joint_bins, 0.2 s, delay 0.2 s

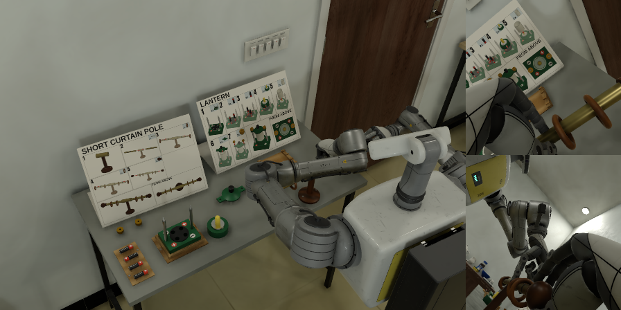R joints 27 48 -10 61 150 -102 -99, 561 -332 131, 4 90 -43, -18 43 89, 33, tips 14 22 134, 26 71 136, 7 73 135, -11 44 65. L joints 71 7 -77 101 33 -104 105, 550 -173 134, 0 0 -100, -100 -9 0, 4, tips 16 -36 134, 17 -64 135, 7 -49 68, -11 -47 60. Torso joints 717. Base. Camera -489 763 1441, 65 -34 -68, -45 -89 1

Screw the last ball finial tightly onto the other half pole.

129 129 125 131 118 141 210 46 128 128 128 128 128 128 128 128 128 128 128 127 128 128 128 128 128 128 128 0 128 128 128 128 128 128 128 128 128 128 128 128 127 128 128 128
